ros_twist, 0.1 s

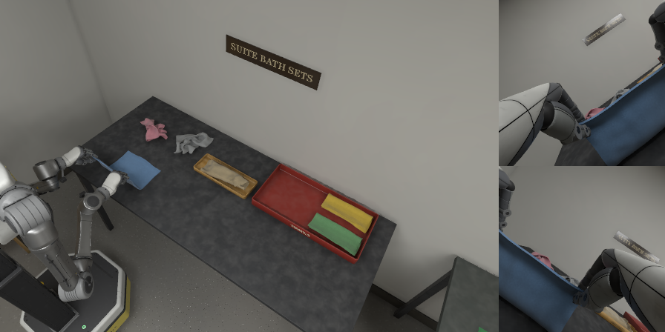R 487 -119 134, 66 10 -74, 74 10 67, 0, tips 17 40 135, 18 56 136, 7 48 68, -11 46 60. L 487 101 134, 66 -10 -74, -74 10 -67, 0, tips 17 -41 135, 17 -59 136, 7 -49 68, -11 -47 60. Base. Camera -22 -1105 1433, 55 32 -77, 56 -83 6

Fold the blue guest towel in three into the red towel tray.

right_twist: {linear: {x: 0.140, y: 0.003, z: 0.103}, angular: {x: -0.04, y: 0.24, z: 0.00}}
right_gripper: {position: 0.000}
right_thumb: {thumb_x: 0.000, thumb_y: 0.000, thumb_z: 0.000}
right_index: {index_x: 0.000, index_y: 0.000, index_z: 0.000}
right_middle: {middle_x: 0.000, middle_y: 0.000, middle_z: 0.000}
right_ring: {ring_x: 0.000, ring_y: 0.000, ring_z: 0.000}
left_twist: {linear: {x: 0.142, y: 0.003, z: 0.104}, angular: {x: 0.04, y: 0.20, z: 0.03}}
left_gripper: {position: 0.000}
left_thumb: {thumb_x: 0.000, thumb_y: 0.000, thumb_z: 0.000}
left_index: {index_x: 0.000, index_y: 0.000, index_z: 0.000}
left_middle: {middle_x: 0.000, middle_y: 0.000, middle_z: 0.000}
left_ring: {ring_x: 0.000, ring_y: 0.000, ring_z: 0.000}
cmd_vel: {linear: {x: 0.000, y: 0.000}, angular: {z: 0.00}}
